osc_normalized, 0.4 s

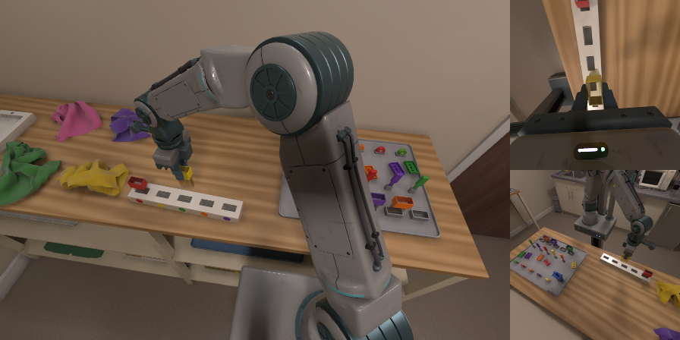R 376 428 1030, -1 0 -100, 100 -7 -1, 25. Base. Camera -2 161 1573, 60 9 -79, 15 -99 0

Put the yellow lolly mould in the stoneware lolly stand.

[-0.035, 0.508, -0.126, -0.007, -0.010, -0.014, 0.99, 0.000, 0.000, 0.000]
